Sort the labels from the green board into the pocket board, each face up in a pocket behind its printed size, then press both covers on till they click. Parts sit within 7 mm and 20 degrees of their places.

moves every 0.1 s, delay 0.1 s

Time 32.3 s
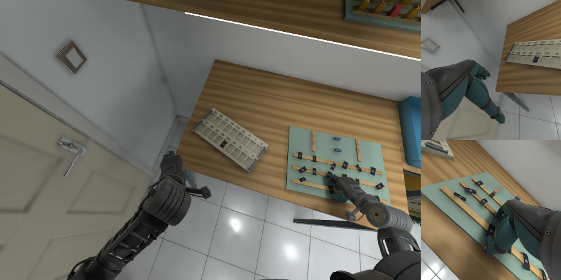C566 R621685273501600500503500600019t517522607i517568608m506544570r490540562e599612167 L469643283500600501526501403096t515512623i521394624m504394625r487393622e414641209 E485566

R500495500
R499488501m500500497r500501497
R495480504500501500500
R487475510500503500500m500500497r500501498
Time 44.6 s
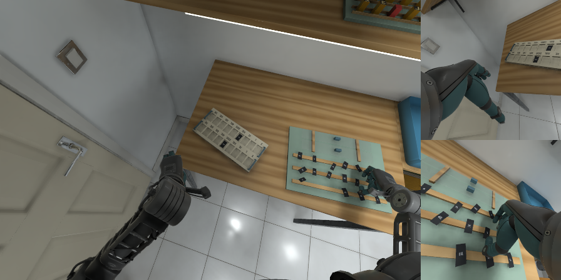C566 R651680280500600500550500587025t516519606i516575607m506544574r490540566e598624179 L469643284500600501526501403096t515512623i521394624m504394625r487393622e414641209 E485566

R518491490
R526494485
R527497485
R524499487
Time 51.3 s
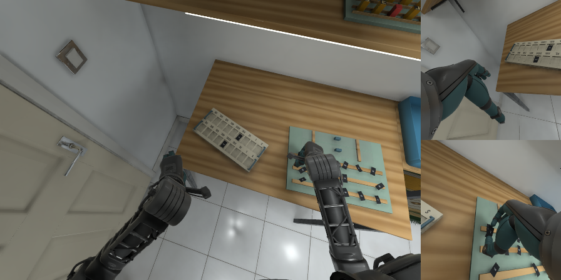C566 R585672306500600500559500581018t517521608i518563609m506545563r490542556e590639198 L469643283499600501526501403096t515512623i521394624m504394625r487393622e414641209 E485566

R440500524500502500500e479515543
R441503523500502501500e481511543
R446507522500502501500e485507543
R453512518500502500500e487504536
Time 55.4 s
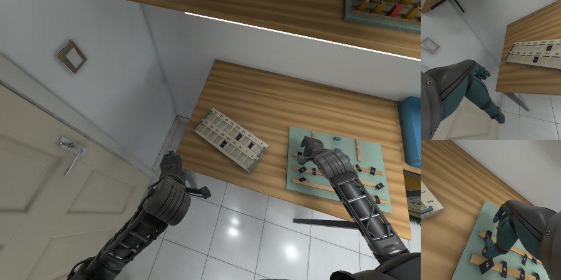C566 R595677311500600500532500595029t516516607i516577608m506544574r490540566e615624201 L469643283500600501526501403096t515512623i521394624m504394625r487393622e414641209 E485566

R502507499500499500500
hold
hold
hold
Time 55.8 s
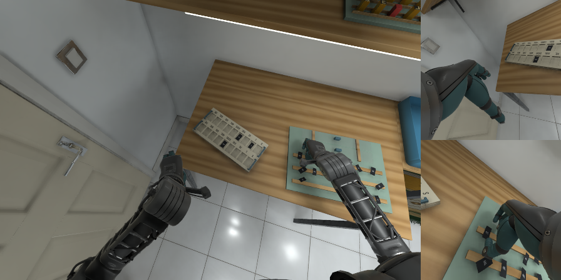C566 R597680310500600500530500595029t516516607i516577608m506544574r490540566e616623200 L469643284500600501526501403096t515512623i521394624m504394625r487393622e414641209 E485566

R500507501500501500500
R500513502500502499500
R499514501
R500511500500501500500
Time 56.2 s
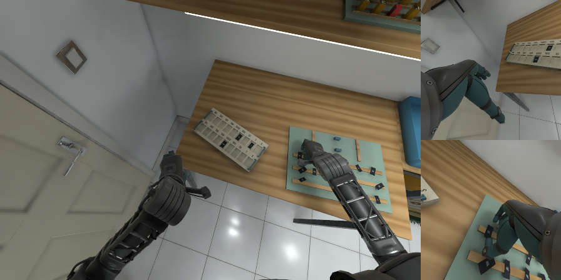C566 R597684311501600500532500595029t516516607i516577608m506544574r490540566e614625200 L469643284500600501526501403096t515512623i521394624m504394625r487393622e414641209 E485566

R501506500
hold
hold
hold
Rt501505500i501495500
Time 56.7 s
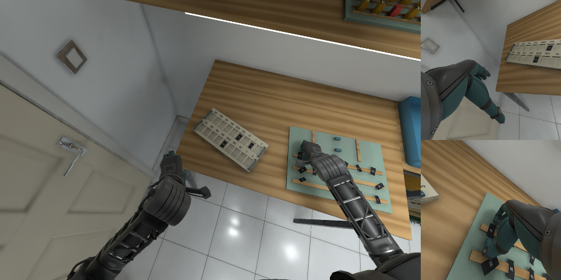C566 R597686311500600500532500595029t516516607i516577608m506544574r490540566e613625200 L469643283500600501526501403096t515512623i521394624m504394625r487393622e414641209 E485566

hold
Ri501495500
Rt500503500i500495500
Ri500495500
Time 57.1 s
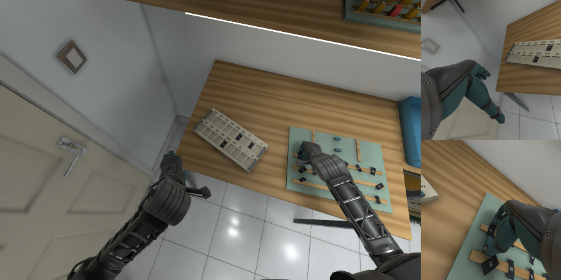C566 R597686311500600500532500595021t517521607i517572608m506544574r490540566e613625200 L469643283500600501526501403096t515512623i521394624m504394625r487393622e414641209 E485566

Ri500495500
Rt500499500i500499500
Rt500502499i500498499m500500499r500500499
Rt501505498i501496498m500500497r500500497
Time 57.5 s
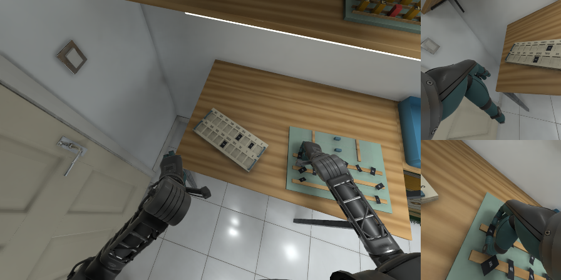C566 R597686311500600500532500595019t517522607i517568608m506544574r490540566e613625200 L469643283500600501526501403096t515512623i521394624m504394625r487393622e414641209 E485566

hold
Rt500505498i501494498m500500497r500500497
Rm500500497r500500497
Rm500500497r500500497
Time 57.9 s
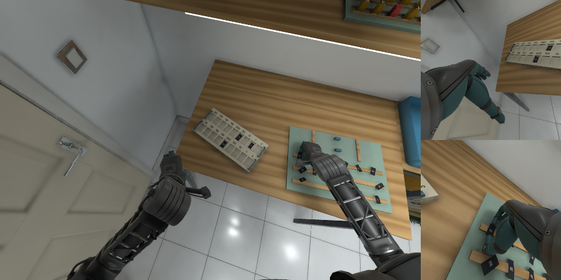C566 R597686311500600500532500595018t517523607i517569608m506544570r490540563e613625200 L469643283500600501526501403096t515512623i521394624m504394625r487393622e414641209 E485566

Rm500500497r500500497
hold
R500497500m500500497r500501497
R500491500
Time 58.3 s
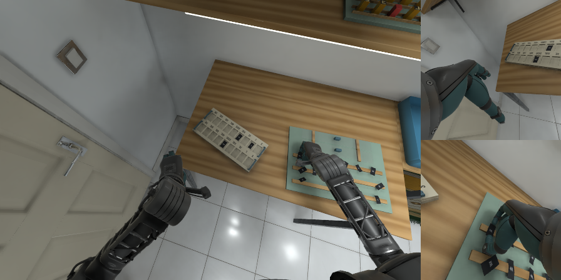C566 R597686311500600500532500595018t517523607i517569608m506544567r490540559e613625200 L469643283500600501526501403096t515512623i521394624m504394625r487393622e414641209 E485566

R496484501500498500500m500500497r500501498
R490478502500495500500
R478476505500488500500m500501498r500501499
R464477509500479500500e521486522
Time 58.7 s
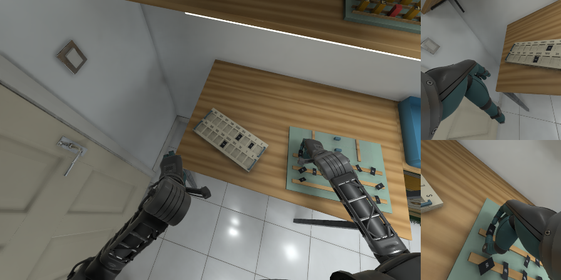C566 R594678311501600500527500596018t517523607i517569608m506544564r490541557e615624201 L469643283500600501526501403096t515512623i521394624m504394625r487393622e414641209 E485566

R452482513500471500500e524485533
R446489514499467500500
R444495514500465500500
R446499514500465500500
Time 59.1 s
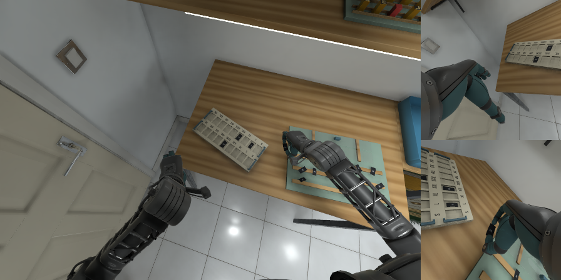C566 R573672317501600499484501599019t517523607i517569608m506545563r490542556e624618214 L469643283500600501526501403096t515512623i521394624m504394625r487393622e414641209 E485566

R449501513500465501500
R452500513500465501500
R455500512500465501500
R457500512500465501500e485504543
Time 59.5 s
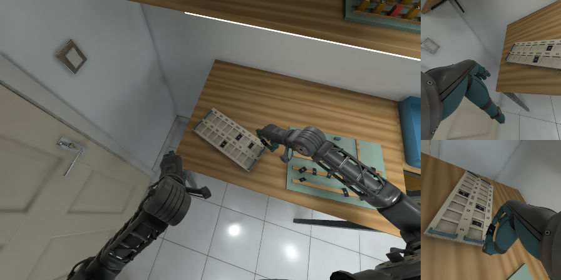C566 R552672323501600500437501578019t517523607i517569608m506545563r490542556e627614235 L469643283500600501526501403096t515512623i521394624m504394625r487393622e414641209 E485566

R458500512500464501500e476511539
R459500511500464500500
R461500511500465500500
R462500510500465500500
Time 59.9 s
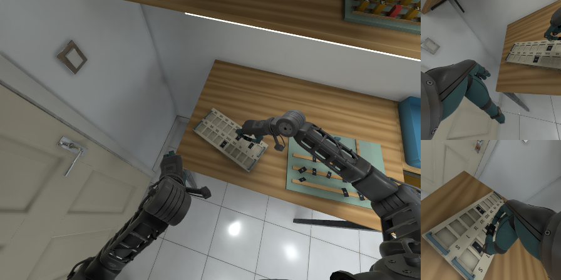C566 R532672328501600500405501530019t517523607i517569608m506545563r490542556e615619257 L469644284499600501526501403096t515512623i521394624m504394625r487393622e414641209 E485566

R463499510500465501500
R464499510500465501500
R465501510500465500500
R465503509501465500500
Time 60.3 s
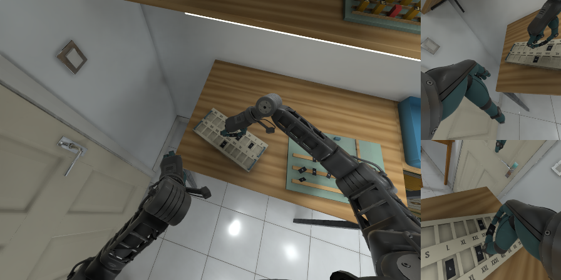C566 R518672332500600500401500485019t517523607i517569608m506545563r490542556e601621269 L469643283499600501526501403096t515512623i521394624m504394625r487393622e414641209 E485566

R467506509501466500500
R469509509500467499500
R472511508500471499500
R477512507501476500500
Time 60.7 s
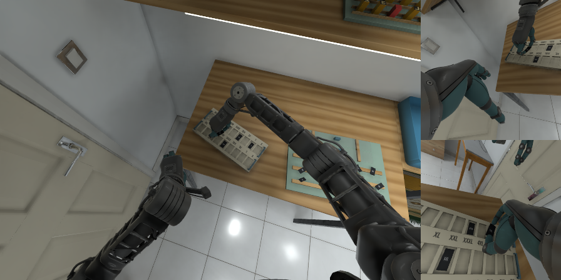C566 R503676336500600500424500435019t517523607i517569608m506545563r490542556e573618286 L469643284499600501526501403096t515512623i521394624m504394625r487393622e414641209 E485566

R485514504501483500500
R492514503500490500500
R497510502500496499500
hold
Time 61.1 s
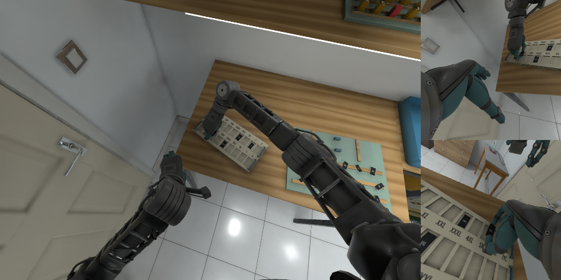C566 R498681337500600500436500423019t517523607i517569608m506545563r490542556e562615289 L469643284499600501526501403096t515512623i521394624m504394625r487393622e414641209 E485566

R500501500t498504499i501493497r500501499
hold
hold
R499505499500497500500
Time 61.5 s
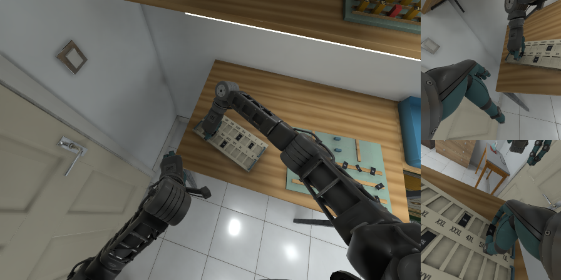C566 R498681337501600500436500423019t516523607i517569608m506545563r490543555e561615289 L469643283500600501526501403096t515512623i521394624m504394625r487393622e414641209 E485566

R499510499500495501500
R498510499500496501500
R499508499500498500500
hold
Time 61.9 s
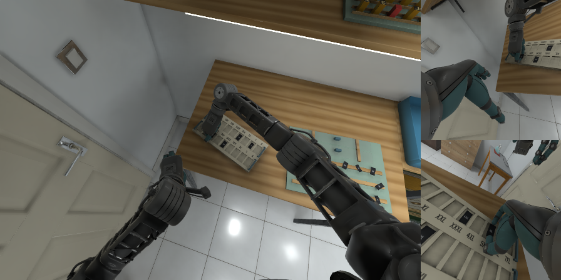C566 R498685337500600500441500420019t516523607i517569608m506545563r490543555e557614289 L469643283500600501526501403096t515512623i521394624m504394625r487393622e414641209 E485566

hold
R500500500
Rt501504498
Ri501495498
Rt500501500i500498500
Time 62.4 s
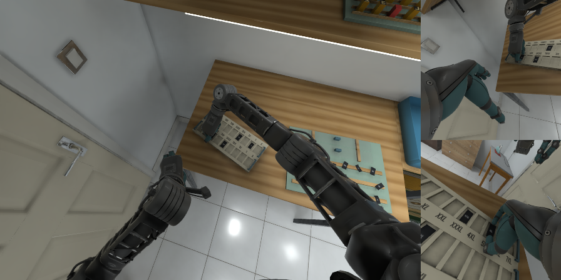C566 R498685337500600500441500420019t516523607i517569608m506545563r490543555e557614289 L469643284500600501526501403096t515512623i521394624m504394625r487393622e414641209 E485566

R500499500t499499500i500501500
R500498500t499496500i500503500
R500496500t498494500i499506500
R500493500t500496500i499506500m500499505r500498504
